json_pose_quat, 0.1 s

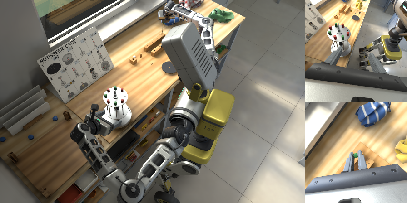R 480 -697 176, 29 -41 -87, -82 -57 0, 12. L 352 237 312, -10 -81 -57, -99 13 0, 80. Base. Camera -8 722 1276, 19 -55 -81, -91 -42 7
{"right": {"position": [0.480, -0.697, 0.176], "rotation": [0.118, 0.857, -0.447, 0.229], "gripper": 0.012}, "left": {"position": [0.352, 0.237, 0.312], "rotation": [0.346, 0.586, -0.666, 0.305], "gripper": 0.080}, "base": [0.000, 0.000, 0.000]}

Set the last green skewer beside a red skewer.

{"right": {"position": [0.479, -0.695, 0.211], "rotation": [0.118, 0.856, -0.447, 0.229], "gripper": 0.000}}
